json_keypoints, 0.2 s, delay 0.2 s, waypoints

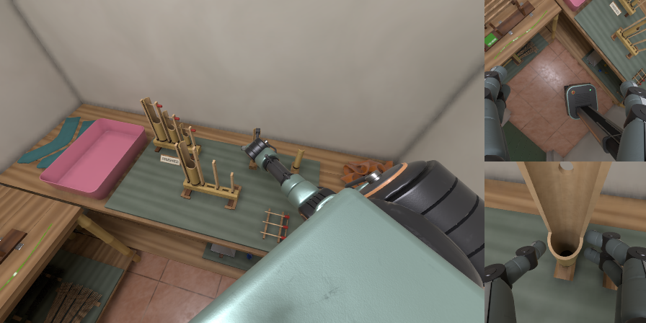R 598 -500 138, 53 -45 -72, -64 -77 0, 44, tips 0 -31 146, 12 30 146, -12 30 147. L 386 398 720, 39 -19 -90, -16 -98 14, 126, tips 0 75 145, 12 -74 147, -12 -74 147. Base. Head -38 52. Camera 112 -45 877, 49 -38 -78, -61 -79 0
{"right": {"points": [534.3, -446.6, 224.2, 619.0, -475.5, 138.0, 577.9, -525.0, 138.3], "thumb": [0.0, -31.4, 145.8], "index": [11.5, 30.1, 146.4], "middle": [-11.5, 29.9, 146.7]}, "left": {"points": [339.6, 421.0, 828.3, 374.7, 326.7, 730.2, 398.2, 469.5, 710.2], "thumb": [0.0, 75.2, 145.4], "index": [11.5, -74.1, 146.5], "middle": [-11.5, -74.1, 146.5]}, "base": [0.0, 0.0, 0.000], "head": [-0.660, 0.901]}

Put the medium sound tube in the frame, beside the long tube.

{"right": {"points": [534.3, -446.7, 224.2, 614.8, -480.5, 138.0, 581.9, -520.1, 138.3], "thumb": [0.0, -23.3, 145.9], "index": [11.5, 23.8, 146.4], "middle": [-11.5, 23.3, 146.7]}, "left": {"points": [340.1, 420.7, 828.4, 375.2, 326.5, 730.3, 398.7, 469.3, 710.4]}, "base": [0.0, 0.3, 0.001], "head": [-0.648, 0.900]}
